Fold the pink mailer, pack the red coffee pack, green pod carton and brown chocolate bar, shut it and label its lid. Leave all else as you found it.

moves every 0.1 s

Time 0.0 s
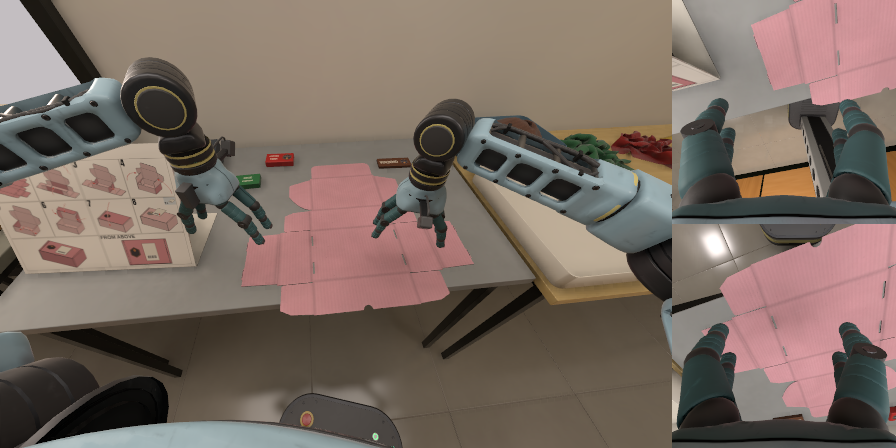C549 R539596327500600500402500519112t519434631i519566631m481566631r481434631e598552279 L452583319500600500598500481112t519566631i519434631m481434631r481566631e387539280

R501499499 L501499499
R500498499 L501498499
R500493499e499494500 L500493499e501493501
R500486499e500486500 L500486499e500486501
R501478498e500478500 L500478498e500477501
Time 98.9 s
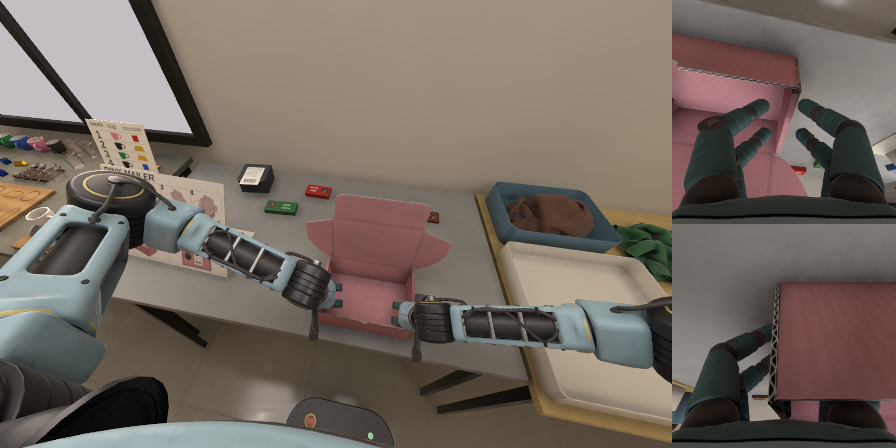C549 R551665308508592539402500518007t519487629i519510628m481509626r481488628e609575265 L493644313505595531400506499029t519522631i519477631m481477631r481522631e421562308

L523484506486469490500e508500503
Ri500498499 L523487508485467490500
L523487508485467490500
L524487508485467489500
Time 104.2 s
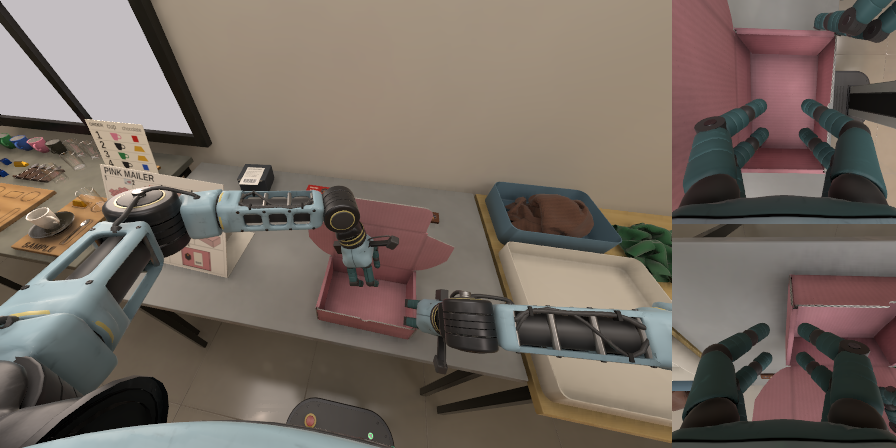C549 R553640299507592539402500518028t519478631i519522631m481522631r481478631e618563257 L521630321533594492480499402035t519526631i519474631m481474631r481526631e429570309

R500486502498490498500t500494500i500507501m500507501r500493501 L496495496502512500500t500506500i500494500m500494500r500506500
R500472506495479497500t500482500i500518501m500518501r500482501 L494491494504524499500t500518500i500482500m500482500r500518500
R500461509493471495500t500473500i500527500m500527500r500473500 L492487492506533499500t500523500i500477500m500477500r500523500
R499457510492468495500 L491486492506536498500e499491502
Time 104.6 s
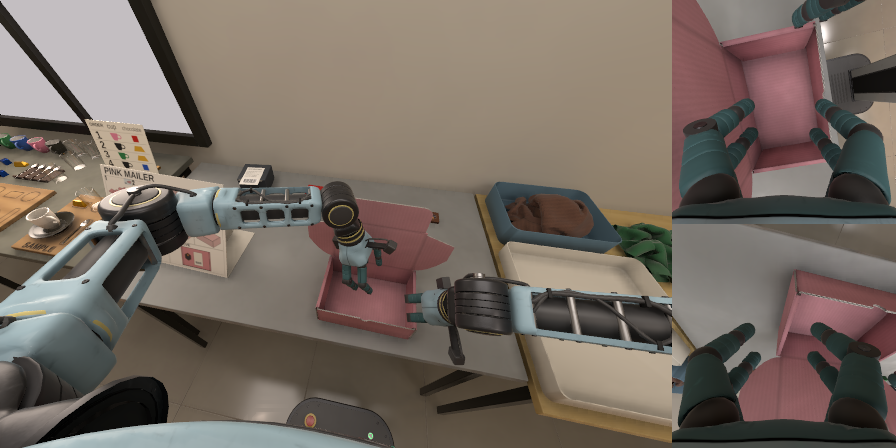C549 R553631301502594535400504495067t519457632i519540632m481540632r481460632e620558255 L520627320531594488455504411070t519544631i519458631m481458632r481542632e428569309

R499455510492467494500 L491485492506537498500t500509500
R499455510492467494500 L491485492506537499500
R499455510492467494500 L491485491506537499500
R499455510492467495500e496474502 L491486491506537499500
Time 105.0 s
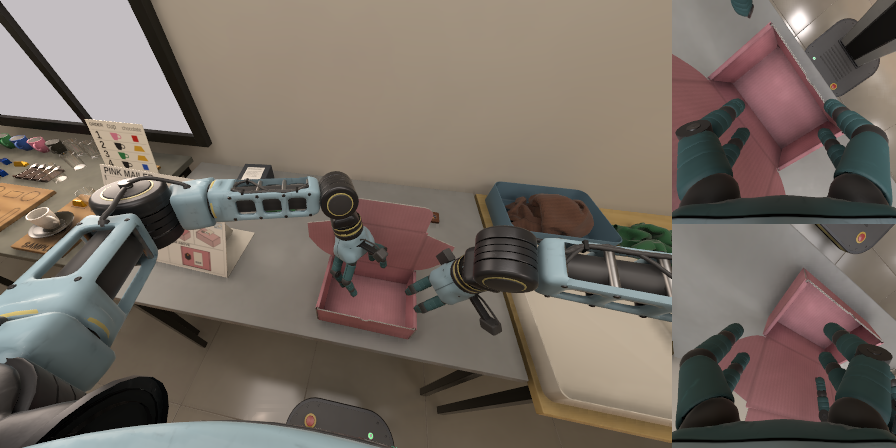C549 R553616304497597525410508458084t519450631i519549631m481549631r481451631e620549254 L517622317526595482422510438082t519549631i519451631m481451631r481549631e427565310

R499455510492466495500e495476504 L492485491506537499500
R499455510492466495500 L492485491506536499500
R498455510492466495500 L492485491506536499500
R498456510492466495500 L491486491506537499500
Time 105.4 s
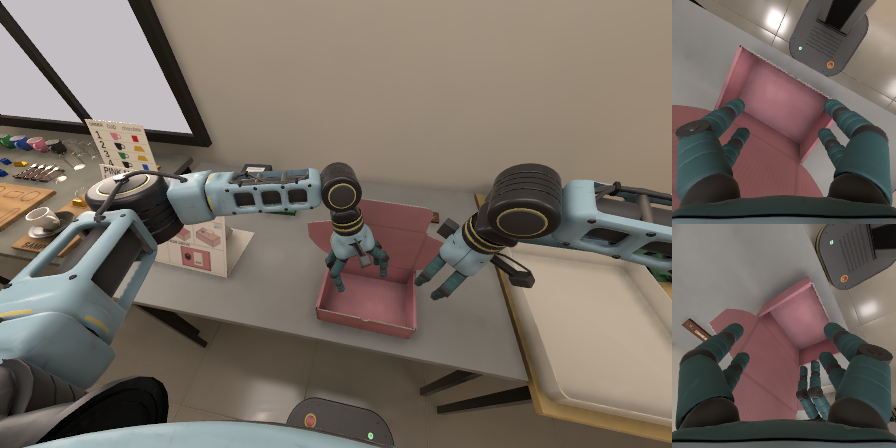C549 R553601308495599514433507426084t519450631i519549631m481549631r481451631e619542255 L514618314520596479404515477082t519549631i519451631m481451631r481549631e428563310

R498456510492466494500 L491486491506537498500
R498456510492467494500 L491485491506537498500e503489502
R498456509492467494500 L491485491506537499500
R498459508493470495500 L491485491506537499500
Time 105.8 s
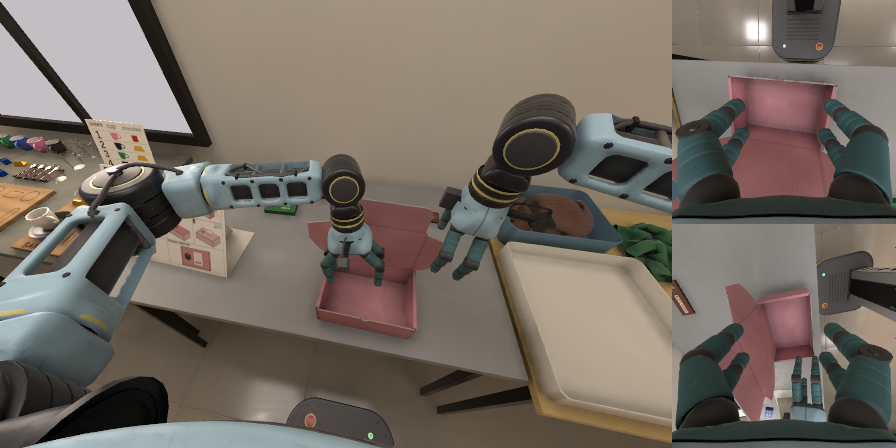C549 R553586311498600503467502406084t519450631i519550631m481550631r481451631e614536260 L511613312512597479404517520082t519549631i519451631m481451631r481549631e428560311

R499472505495478497500 L492485491506536499500
R499485502 L492485491506536499500
L492486490506537499500
L492486490506537499500
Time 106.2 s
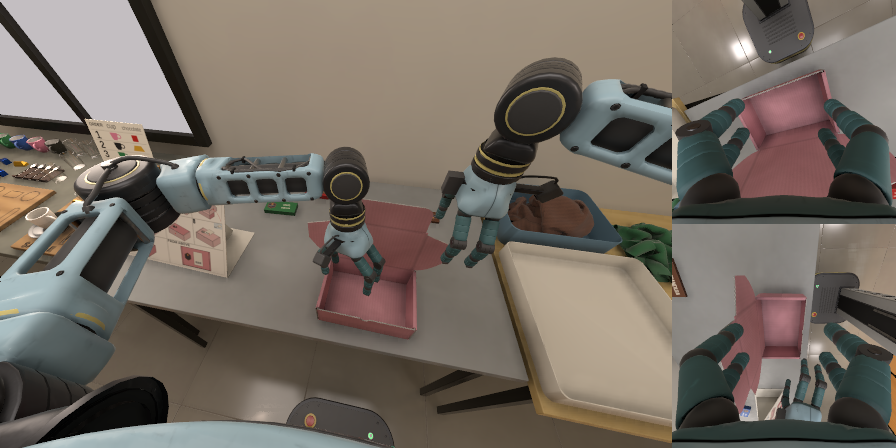C549 R553581312499600500481500402084t519450631i519550631m481549631r481451631e611534263 L508608309506598483421515560082t519549631i519451631m481451631r481549631e429558311

L492486490506537499500
L491485491506536499500
L491485491506536499500e498488501
Re498496500 L491485491506537499500
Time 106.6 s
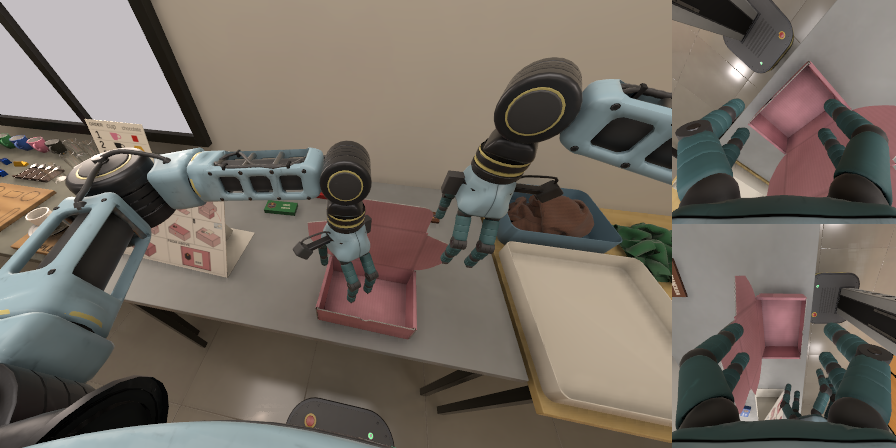C549 R553581312499600500481500402084t519450631i519550631m481549631r481451631e611534263 L505603306501599489453511588082t519549631i519451631m481451631r481549631e429555311

L491486490506537498500
L491486490506537498500
L491486490506536499500
L491486491506534499500
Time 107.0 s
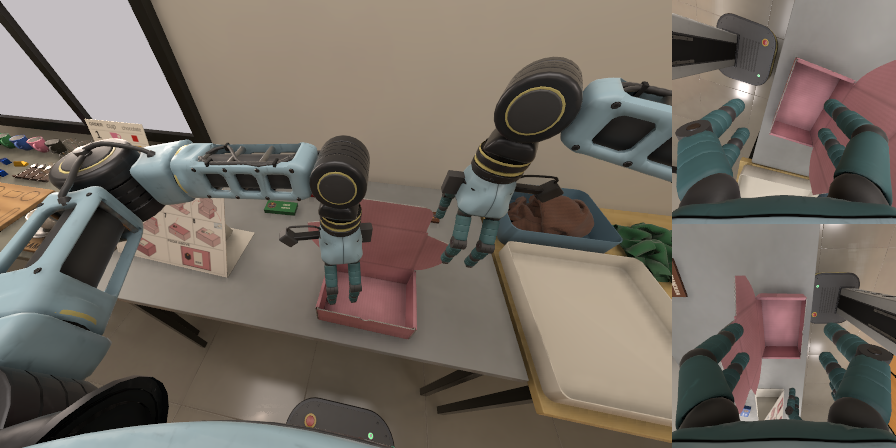C549 R553581312499600500481500402084t519450631i519550631m481549631r481451631e611533262 L502598304500600496494504600082t519549631i519451631m481451631r481549631e427552311

L494490493504525499500
hold
L498498498501505500500
hold
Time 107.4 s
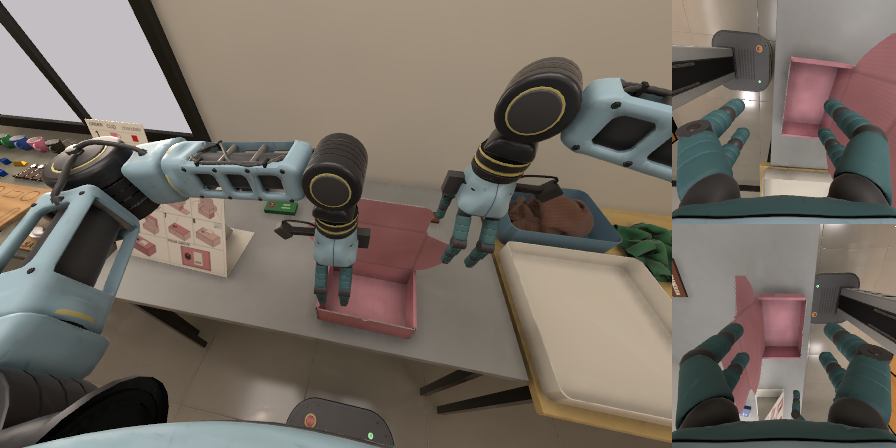C549 R553581312499600500480500402084t519450631i519550631m481549631r481451631e611533262 L501596302500600499511501599082t519549631i519451631m481451631r481549631e426551310

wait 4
L500499498
hold
hold
hold
B501501500
B506506500
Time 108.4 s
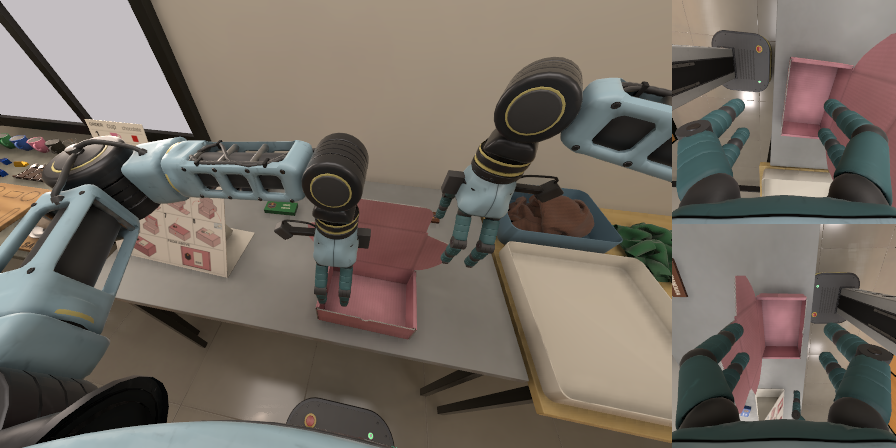C549 R553581312499600500480500402084t519450631i519550631m481549631r481451631e611533263 L501596302500600499511501599082t519549631i519451631m481451631r481549631e426551311

B512512500
R497500502 B519518499
B525524499
B530529499
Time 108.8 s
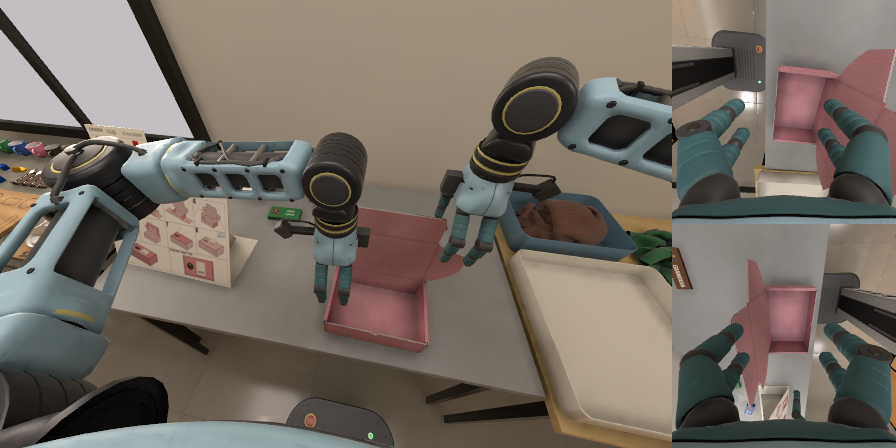C549 R553581313499600500480500402084t519450631i519550631m481549631r481451631e611533262 L501596303499600499511501599082t519549631i519451631m481451631r481549631e427551309

B535534499
B539538498
B543542498
B546545498
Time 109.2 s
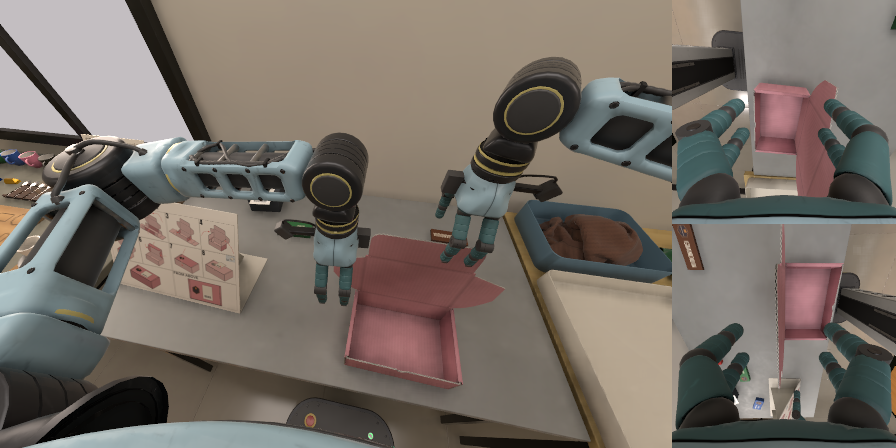C549 R553581313499600500480500402084t519450631i519550631m481549631r481451631e612533260 L501596303499600499511501599082t519549631i519451631m481451631r481549631e428551308

B548547498
B550548498
B550548499
B550548499
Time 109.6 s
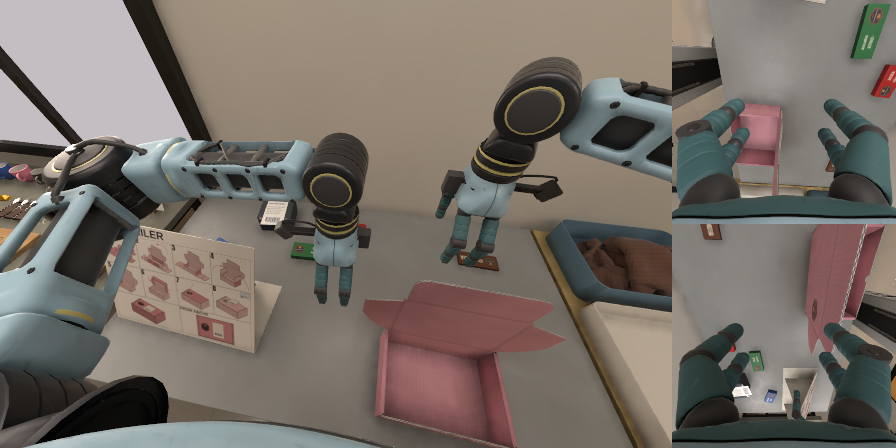C549 R553581312499600500480500402084t519450631i519550631m481549631r481451631e611533262 L501596302500600499511501599082t519549631i519451631m481451631r481549631e426551310

B548547498
B546545498
B543542498
B540538498
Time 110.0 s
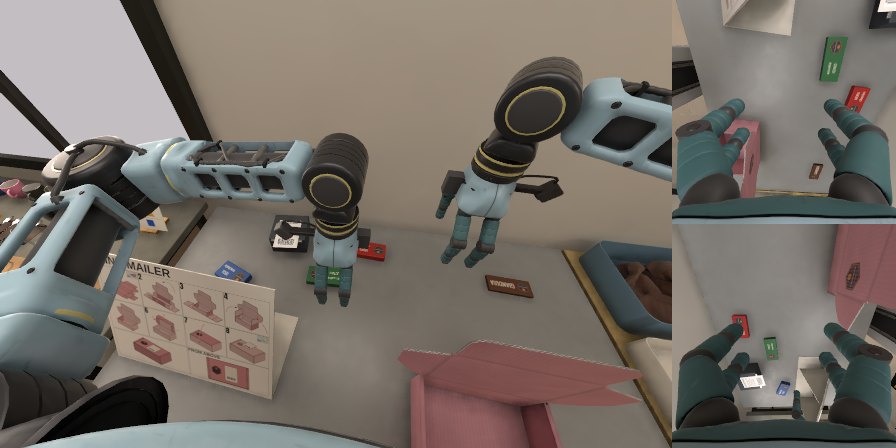C549 R553581312500600500480500402084t519450631i519550631m481549631r481451631e613532259 L501596302500600499511501599082t519549631i519451631m481451631r481549631e428551307

B536534499
B531530499
B526525499
B520519499
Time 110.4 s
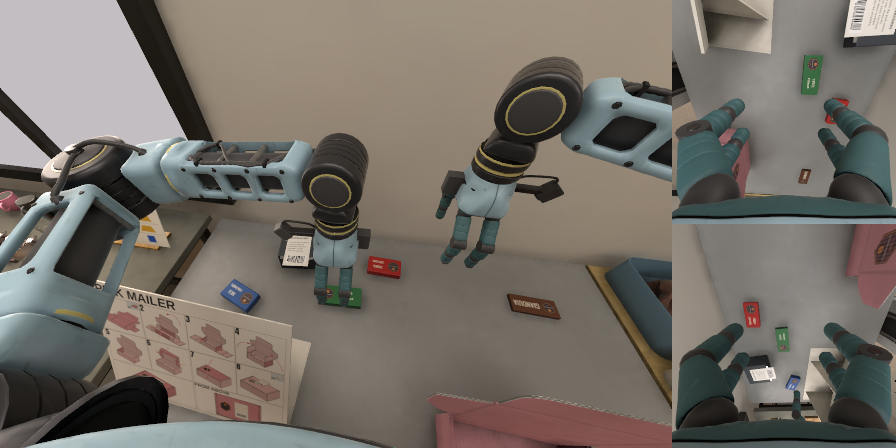C549 R553581312500600500480500402084t519450631i519550631m481549631r481451631e613532260 L501596302500600499511501599082t519549631i519451631m481451631r481549631e428550308

B513513500
B507507500
hold
hold
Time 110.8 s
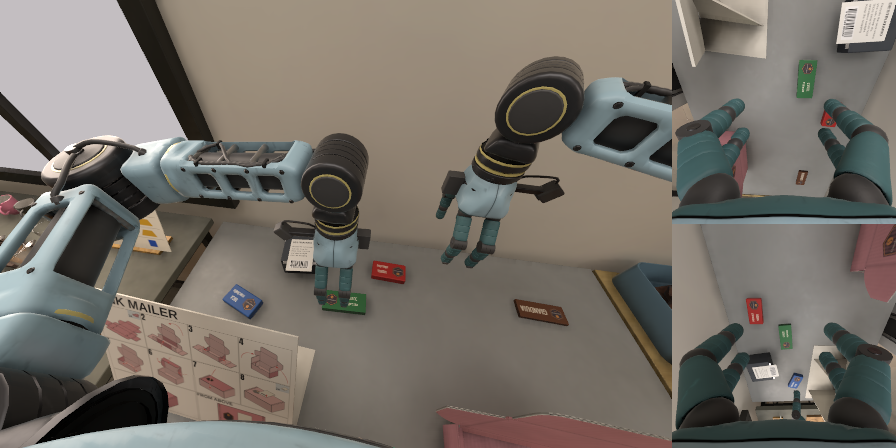C549 R553581312500600500480500402084t519450631i519550631m481549631r481451631e612532262 L501596302500600499511501599082t519549631i519451631m481451631r481549631e427550310

hold
hold
hold
hold
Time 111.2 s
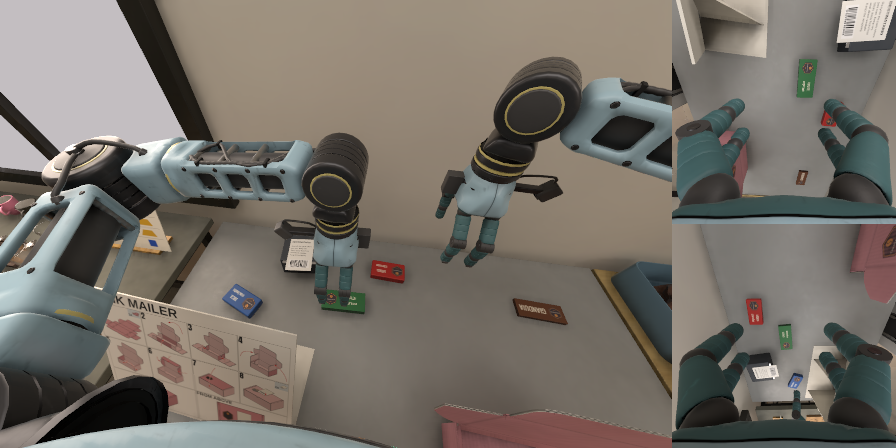C549 R553581312499600500480500402084t519450631i519550631m481549631r481451631e611533262 L501596302500600499511501599082t519549631i519451631m481451631r481549631e426551310

hold
hold
hold
hold
hold
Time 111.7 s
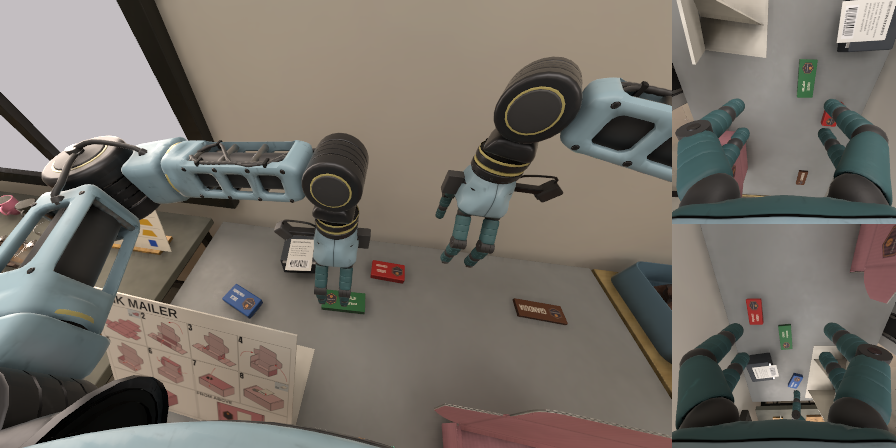C549 R553581312499600500480500402084t519450631i519550631m481549631r481451631e611533263 L501596302500600499511501599082t519549631i519451631m481451631r481549631e426551311

L501514504
L502528508
L504543513
L505550515
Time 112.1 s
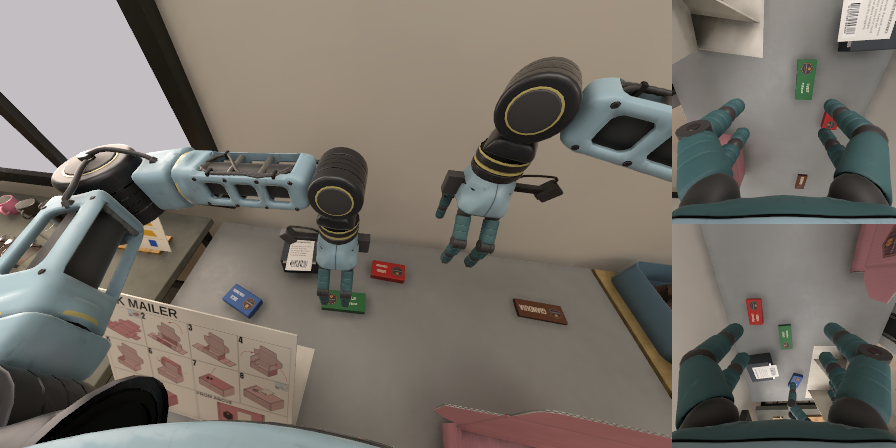C549 R553581312499600500480500402084t519450631i519550631m481549631r481451631e611533263 L502604305500600499511502599082t519549631i519451631m481451631r481549631e427554311

L505554517
L506556517
L506556517502500499500
L506556517e509520499
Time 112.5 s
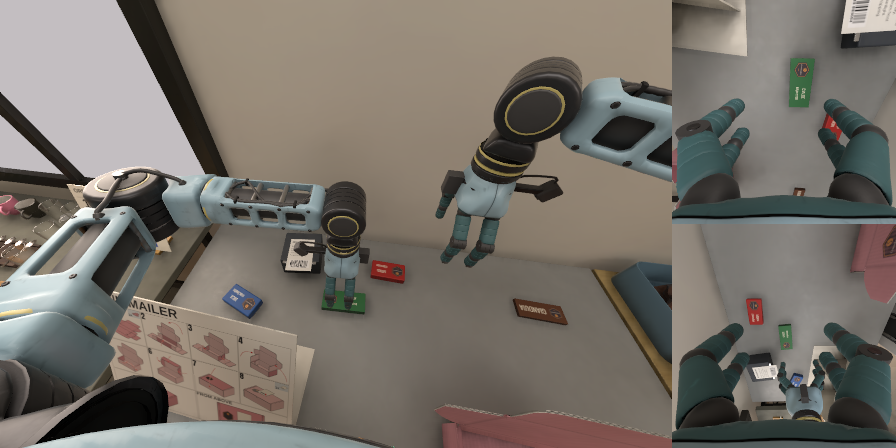C549 R553581312499600500480500402084t519450631i519550631m481549631r481451631e611533262 L504622311499600498511502599082t519549631i519451631m481451631r481549631e429563310

L505556517e510521498
L505555517e512521498
L505552516
L504545514
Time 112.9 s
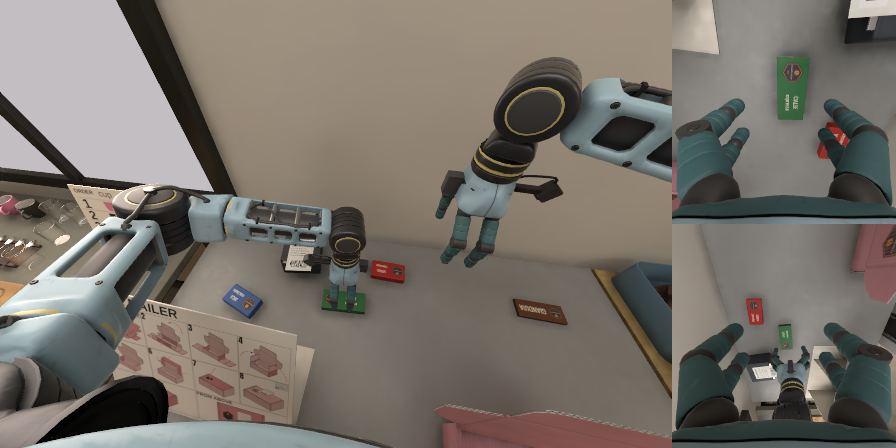C549 R553581312499600500480500402084t519450631i519550631m481549631r481451631e611533262 L506641317500600499511501599082t519549631i519451631m481451631r481549631e432570310

L502530510
L501515505
L500505501
L500501499501501500500
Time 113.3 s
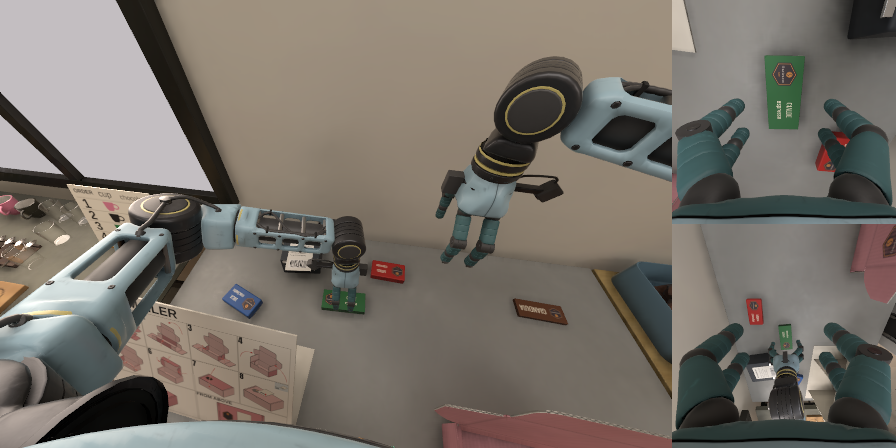C549 R553581312499600500480500402084t519450631i519550631m481549631r481451631e611533262 L507648319500600499511501599082t519549631i519451631m481451631r481549631e434573309

hold
hold
L500514499t500495500i500505500m500505500r500495500
L499528499
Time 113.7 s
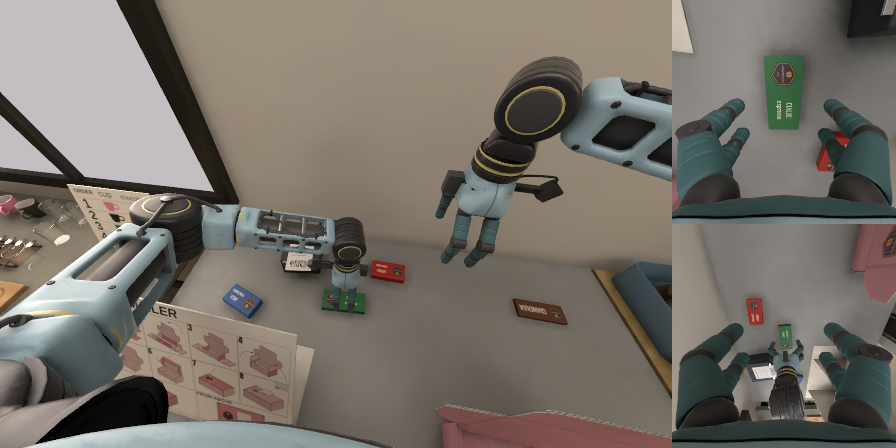C549 R553581312499600500480500402084t519450631i519550631m481549631r481451631e611533262 L507650320500600500512500599081t519549631i519452631m481452631r481548631e435574309

L499539499
L499540499501500499500t500497500i500506500m500505500r500495500
L499536499t499500500i500501500m500501500r500499500
L500528499t500495500i500506500m500505500r500495500
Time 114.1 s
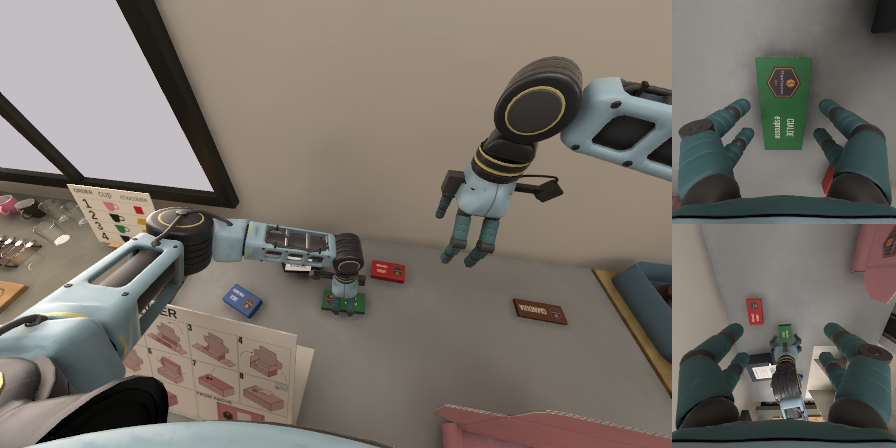C549 R553581312499600500480500402084t519450631i519550631m481549631r481451631e611533262 L507663319500600500512500599070t519544631i519457631m481457631r481543631e437580307

L500518499i500506500m500505500r500495500
hold
Lt500495500i500505500m500505500r500495500
Lt500495500i500505500m500505500r500495500
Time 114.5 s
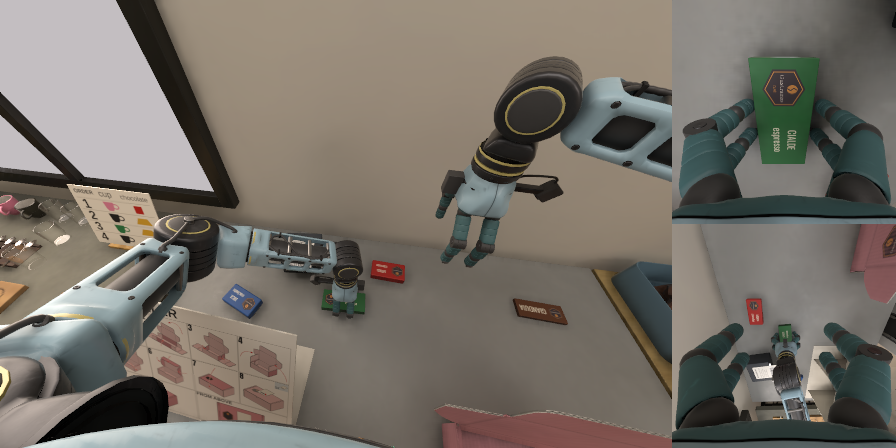C549 R553581312499600500480500402084t519450631i519550631m481549631r481451631e611533262 L507667319500600500512500599060t519539631i519463631m481461631r481539631e438582306

Lt500495500i500505500m500505500r500495500
Lt500495500i500505500m500505500r500495500
Lt500499500i500500501m500505500r500495500
Lt500499500i500502500m500502500r500498500
Lt500495499i500508499m500507499r500493499
Lt500492499i500514498m500512498r500488498
Lt500491498i500515497m500515497r500486497
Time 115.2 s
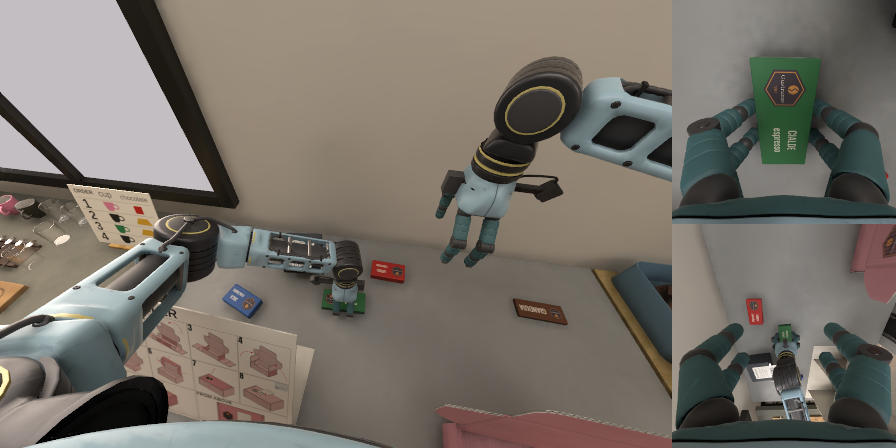C549 R553581312499600500480500402084t519450631i519550631m481549631r481451631e611533262 L507667319500600500512499599052t519534631i519466631m481466631r481534631e438582306

hold
Lm500513498
Lt500492499r500487498
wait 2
R497515506 L499489499
R494532514 L499476499
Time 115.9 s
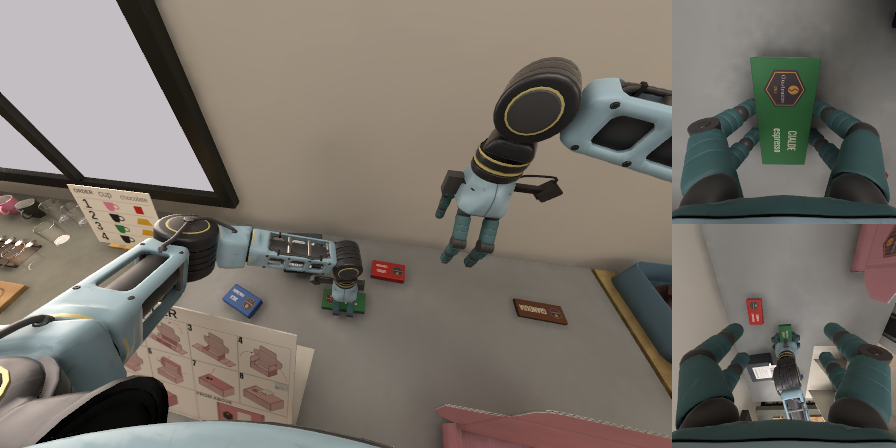C549 R553582313499600500480500402084t519450631i519550631m481549631r481451631e611533263 L507667319500600501512499599050t519534631i519467631m481467631r481533631e438582306

R492548521 L497460500500497500500
R490555525e487519521 L495449501500492500500e488475508
R490559526e485522522 L490444502499483500500
R490560526e482523523 L485446502499474500500
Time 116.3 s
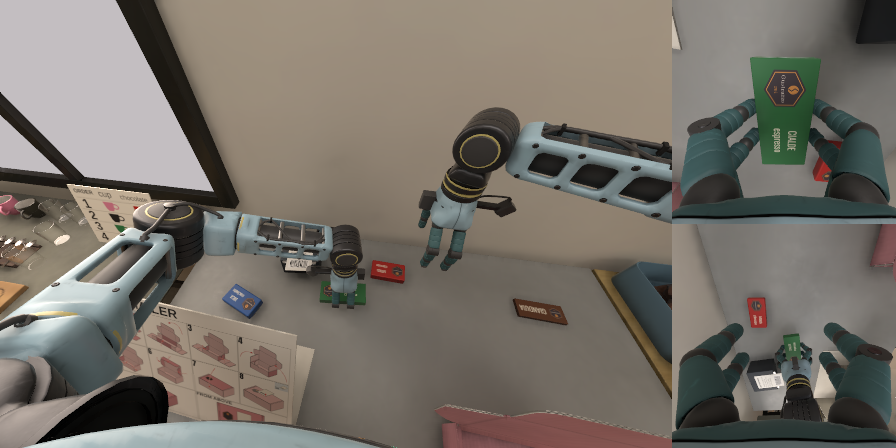C549 R550599321499600499480499402084t519450631i519550631m481549631r481451631e607539269 L506652320501600501504499600050t519534631i519467631m481467631r481533631e433575308

R490561526e480525523 L482450504499468500500
R490561526 L480453504499465501500
R490561527 L480455504499464501500
R490561527 L480455505499464501500
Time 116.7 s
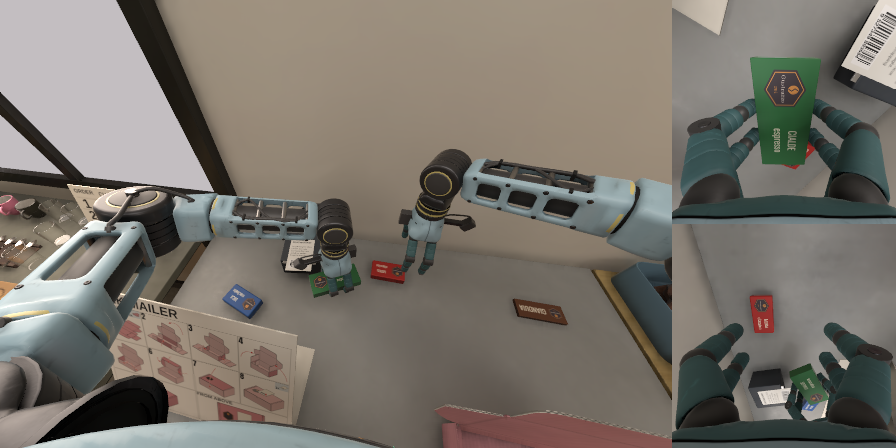C549 R547620330500600499480499402084t519450631i519550631m481549631r481451631e600548277 L500636321500600500466500594050t519534631i519467631m481467631r481533631e425568308

R491561527 L481456505500464500500
R491560526e467531518 L481456504500464500500
R491557524e466531515 L481456504499464500500
R492550522502501499500 L480456504499464500500
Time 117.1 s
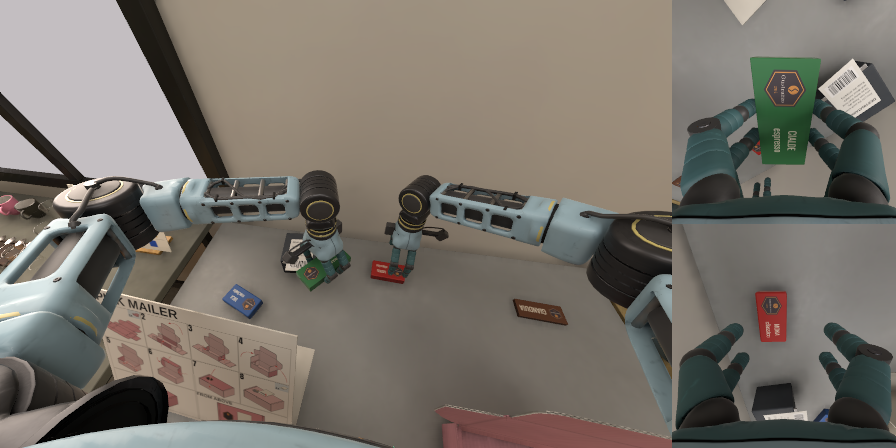C549 R544640339499600498480498402084t519450631i519550631m481549631r481451631e590559283 L494621323501600501431500572050t519534631i519467631m481467631r481533631e419563307

R494534515 L480456504499464500500
L481456504500464501500
L482457504500465501500
R501501499 L483460503499468501500
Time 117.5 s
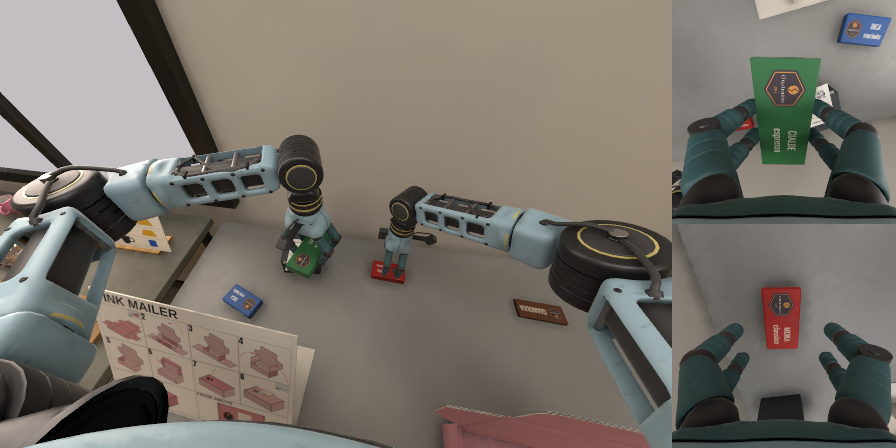C549 R543648343500600499480499402084t519450631i519550631m481549631r481451631e584564285 L488608325501600501410500543050t519534631i519467631m481467631r481533631e414558305

L488472502499477500500
hold
hold
L500498499
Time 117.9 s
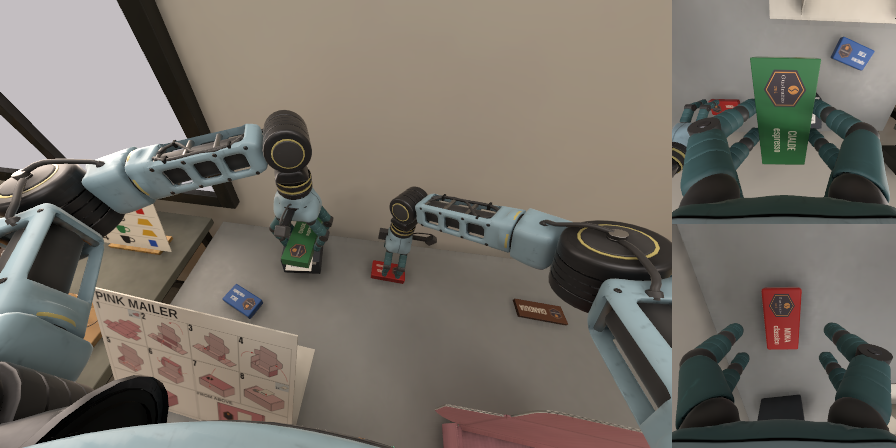C549 R543648343500600500480500402084t519450631i519550631m481549631r481451631e584564285 L484600326501600500402501519050t519534631i519467631m481467631r481533631e411555304

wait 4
L501500499
hold
hold
R501514500t500504500i500496500m500496500r500504500
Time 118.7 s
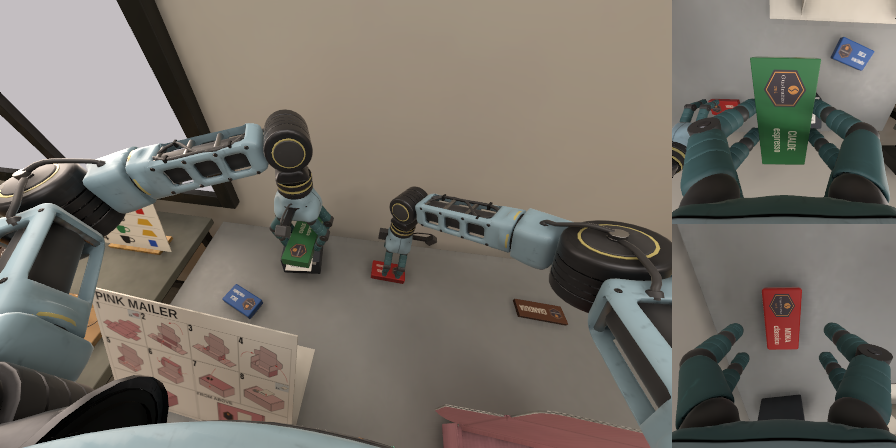C549 R543648343500600500480500402084t519450631i519550631m481549631r481451631e584564285 L484600326500600500402500519050t519534631i519467631m481467631r481533631e412555304

R501528501500499500500
R501539501t500504500i500496500
R501540501i500495501m500495501r500505501
R501536499t500506500i500489500m500489500r500511500
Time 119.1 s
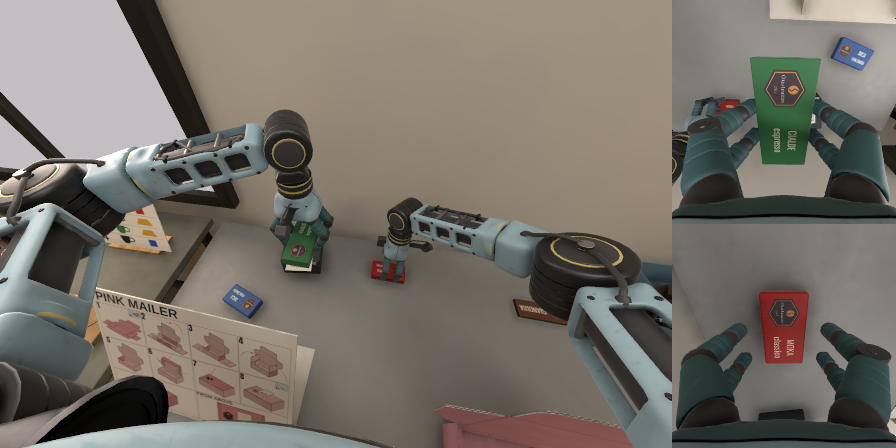C549 R543659344500600499480499402076t519454631i519545631m481546631r481454631e580571285 L484600326500600500402500519050t519534631i519467631m481467631r481533631e412555304

R500529499t500502500i500496500m500496500r500504500
R500518498t500506500i500492500m500492500r500508500
hold
Rt500505500i500495500m500495500r500505500
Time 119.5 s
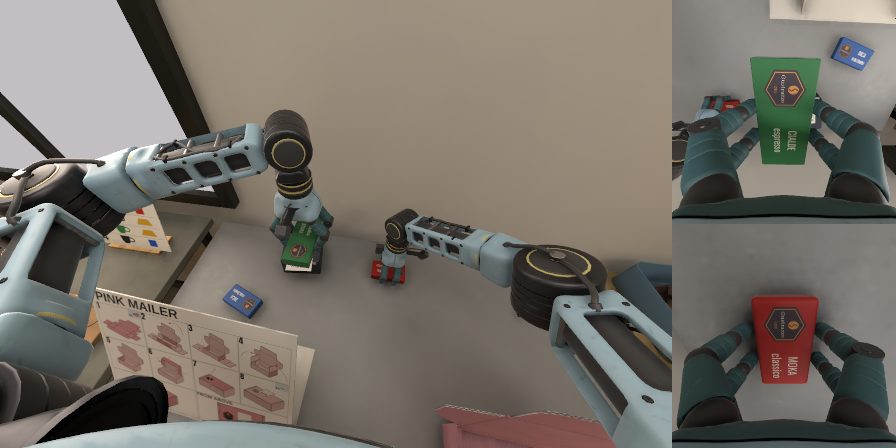C549 R543667344500600500480500402062t519460631i519537631m481537631r481463631e576576284 L484600326500600500402500519050t519534631i519467631m481467631r481533631e412555304

Rt500505500i500495500m500495500r500505500
Rt500505500i500495500m500495500r500500499
Rt500505500i500500499m500500499r500500499
Rt500501500i500497500m500497500r500503500
